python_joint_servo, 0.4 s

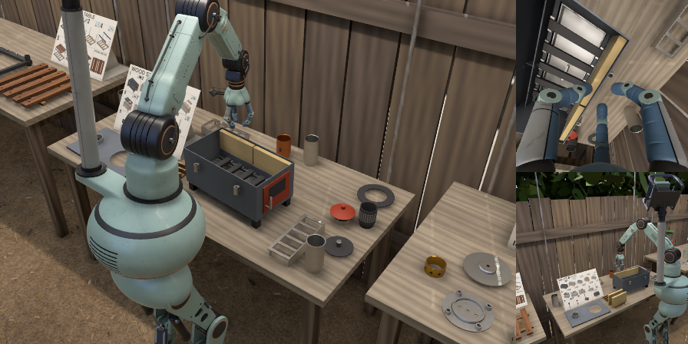R joints -14 39 96 -2 38 21, 513 134 908, 2 1 -100, 100 -8 2, 33, tips 0 -25 146, 21 12 147, -21 12 147. Torso joints 310. Base. Camera -800 -964 1902, 65 49 -58, 61 -79 0
arm.servo_j([-0.251, 0.679, 1.684, -0.035, 0.668, 0.359])
arm.gripper.move(0.033)
arm.move_thumb(0.000, -0.025, 0.146)
arm.move_index(0.021, 0.012, 0.147)
arm.move_middle(-0.021, 0.012, 0.147)
torso.move(0.310)
base.move(0.000, 0.000, 0.000)

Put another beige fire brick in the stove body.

arm.servo_j([-0.263, 0.671, 1.703, -0.038, 0.659, 0.369])
arm.gripper.move(0.036)
arm.move_thumb(0.000, -0.026, 0.146)
arm.move_index(0.022, 0.013, 0.147)
arm.move_middle(-0.022, 0.013, 0.147)
